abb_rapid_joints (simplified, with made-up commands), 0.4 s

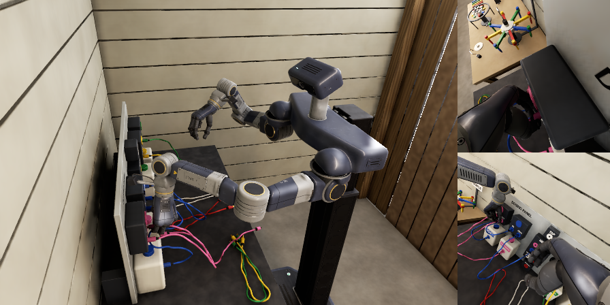R joints 71 83 -43 116 91 -87 28, 425 -228 386, 16 23 -96, 93 28 22, 24, tips 15 27 124, 24 66 126, 6 66 125, -10 40 66, -21 39 60. L joints 11 97 -88 49 80 -97 137, 644 105 233, 22 -41 -88, 7 -89 44, 8, tips 14 -34 124, 23 -58 125, 6 -56 126, -10 -43 56, -22 -42 51. Torso joints 599. Base. Camera 620 962 1014, -22 -83 -51, -97 25 2
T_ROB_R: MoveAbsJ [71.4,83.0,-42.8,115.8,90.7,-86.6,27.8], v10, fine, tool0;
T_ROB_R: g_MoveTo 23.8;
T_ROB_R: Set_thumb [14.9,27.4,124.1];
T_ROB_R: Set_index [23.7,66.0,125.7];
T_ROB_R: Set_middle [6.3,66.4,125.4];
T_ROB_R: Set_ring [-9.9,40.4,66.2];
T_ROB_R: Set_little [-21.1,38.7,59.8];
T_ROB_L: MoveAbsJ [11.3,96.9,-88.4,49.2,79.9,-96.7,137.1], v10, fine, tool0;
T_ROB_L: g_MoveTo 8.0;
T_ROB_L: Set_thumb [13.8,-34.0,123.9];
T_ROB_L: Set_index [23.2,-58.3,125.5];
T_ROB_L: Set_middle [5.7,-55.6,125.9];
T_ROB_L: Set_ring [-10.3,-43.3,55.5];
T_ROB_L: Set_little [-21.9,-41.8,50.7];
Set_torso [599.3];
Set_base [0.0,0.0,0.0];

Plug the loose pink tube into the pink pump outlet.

T_ROB_R: MoveAbsJ [71.2,82.9,-43.2,115.4,90.4,-86.4,27.5], v10, fine, tool0;
T_ROB_R: g_MoveTo 24.0;
T_ROB_R: Set_thumb [15.0,27.2,124.1];
T_ROB_R: Set_index [23.7,66.1,125.6];
T_ROB_R: Set_middle [6.3,66.5,125.4];
T_ROB_R: Set_ring [-9.9,40.5,65.6];
T_ROB_R: Set_little [-20.8,38.6,59.7];
T_ROB_L: MoveAbsJ [10.0,96.7,-88.6,46.3,79.3,-96.0,135.7], v30, fine, tool0;
T_ROB_L: g_MoveTo 0.0;
T_ROB_L: Set_thumb [18.1,-60.9,112.9];
T_ROB_L: Set_index [21.0,-44.6,120.3];
T_ROB_L: Set_middle [5.5,-40.8,118.0];
T_ROB_L: Set_ring [-10.6,-43.6,55.3];
T_ROB_L: Set_little [-21.4,-41.8,50.7];
Set_base [0.1,0.0,0.0];
